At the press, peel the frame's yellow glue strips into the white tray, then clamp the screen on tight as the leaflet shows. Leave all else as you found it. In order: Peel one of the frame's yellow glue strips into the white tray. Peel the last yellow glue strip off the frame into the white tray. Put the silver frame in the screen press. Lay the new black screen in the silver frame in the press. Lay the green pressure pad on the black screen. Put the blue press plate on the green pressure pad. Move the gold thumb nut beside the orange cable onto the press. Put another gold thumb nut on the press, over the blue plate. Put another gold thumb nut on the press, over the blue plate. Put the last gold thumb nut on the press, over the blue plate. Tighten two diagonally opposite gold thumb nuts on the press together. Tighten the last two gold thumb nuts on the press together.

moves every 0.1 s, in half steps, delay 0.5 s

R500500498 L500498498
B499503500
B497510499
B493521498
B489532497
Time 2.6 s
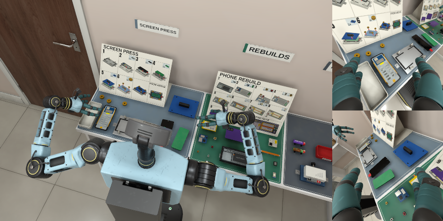C557 R553803440431561538569541559112t519434631i519566631m481566631r481434631e601803351 L404810463568564536558483421112t519566631i519434631m481434631r481566631e362800371

B486542496
L490502498 B484550495
B482556495
B481560494
B480563494
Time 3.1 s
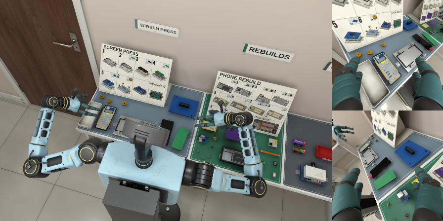C557 R549804440430561538569542559112t519434631i519566631m481566631r481434631e596803351 L400810463568564536558483420112t519566631i519434631m481434631r481566631e357800371

R499498498 B479565494
B479565494
B480562494
B481558495
B483552495
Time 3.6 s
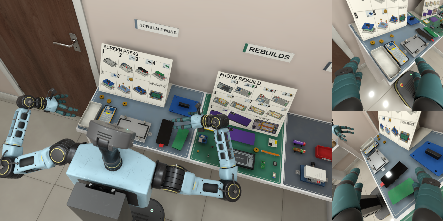C557 R520803436431561539570542558112t519434631i519566631m481566631r481434631e568803347 L371810462569564534556483419112t519566631i519434631m481434631r481566631e330800371

B486544496
B489535496
B492525498
B495514499
hold
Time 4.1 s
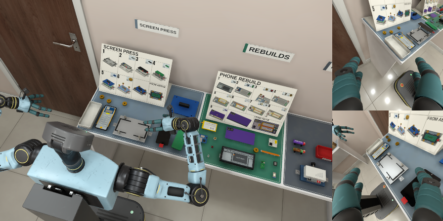C557 R487803433432562541572541556112t519434631i519566631m481566631r481434631e533803342 L338810462570563533555482418112t519566631i519434631m481434631r481566631e295800371

hold
hold
hold
hold
hold
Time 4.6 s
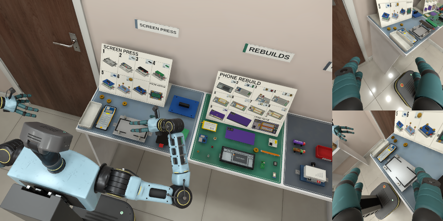C557 R472803431433562541572541556112t519434631i519566631m481566631r481434631e516803340 L324810462570563532554482418112t519566631i519434631m481434631r481566631e278800372

hold
hold
hold
L502500499
L508504500500502498500e503508505
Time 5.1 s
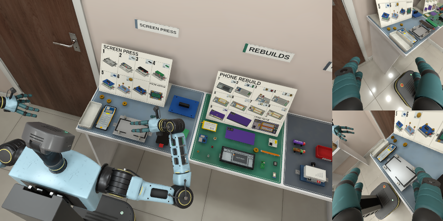C557 R473803431433561541572541556112t519434631i519566631m481566631r481434631e516803340 L325810462570564532554482418112t519566631i519434631m481434631r481566631e278800372

L522512503499506496500e507518514
L538518505500510492500e513530524
L558526508501516490500e520540536
L578528511501522488500e525548548
L600528513501528486500e532552562
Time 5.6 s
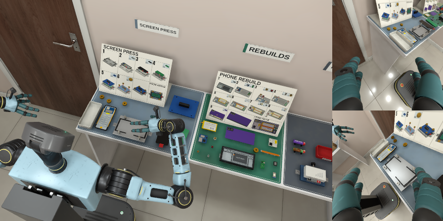C557 R473803431433561541572541556112t519434631i519566631m481566631r481434631e516803340 L326810462570564532554482418112t519566631i519434631m481434631r481566631e278800372

L619524511503534486500e539552576
L636520510507540489500e546548586
L648512502510546494500e552540596
L654506496513550499500e555528602
L652500487516552504500e556516605
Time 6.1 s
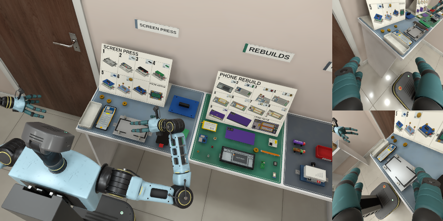C557 R473803431433561541572541556112t519434631i519566631m481566631r481434631e516803340 L336815464577559525544479413112t519566631i519434631m481434631r481566631e281806377

L645496481518550509500e554502604
L630494475520548511500e554490598
L612496473519544515500e548480588
L591498474519540515500e542474577
L572500477519532515500e535472565
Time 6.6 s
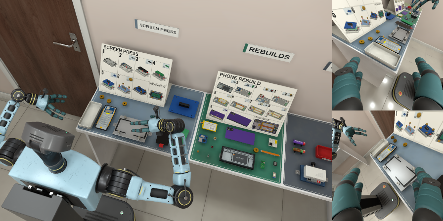C557 R473803431433561541572541556112t519434631i519566631m481566631r481434631e516803340 L366819465584555502514482403112t519566631i519434631m481434631r481566631e290815395

L552502482517526515500e527474550
L533502486512518511500e520480534
L517500490507510506500e512488519
L508500494503504503500
L501500496502502500500
